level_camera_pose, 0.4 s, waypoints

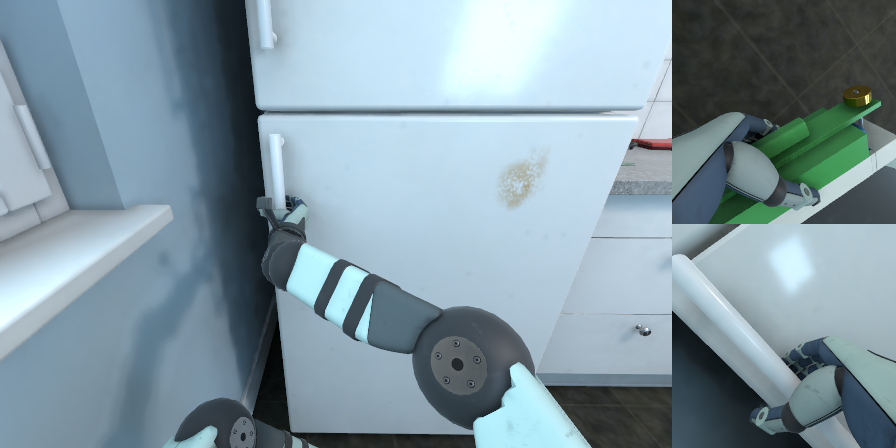R -125 229 581, -68 -4 73, 73 0 68, 52, tips 13 7 105, 18 72 105, 3 72 106, -11 72 102. L 75 794 163, 29 44 -85, -14 -86 -49, 62, tips 12 -4 106, 18 -82 106, 3 -77 106, -11 -76 103. Base. Head 0 25. Camera 1133, 0 43 91, 100 0 0
R469557395432496573573500568052t500500500i500500500m500500500r500500500 L519698291529544415486414451062t500500500i500500500m500500500r500500500 B500500500 E500500

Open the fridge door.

R468557396432496573573500568052 L497700292503544410474414457047t502467495i500515502m501516498r501508500
